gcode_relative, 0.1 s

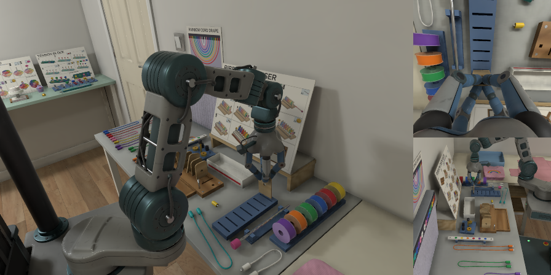R 558 18 105, 1 0 -100, 50 87 0, 7, tips 0 -13 157, 13 0 157, 0 13 157, -12 0 157. Base. Camera 157 -544 605, 33 82 -46, 91 -41 -9

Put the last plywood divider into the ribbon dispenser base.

G91 G1 X-11.0 Y16.6 Z1.5 A0.1 B-0.1 C8.0 S0.0
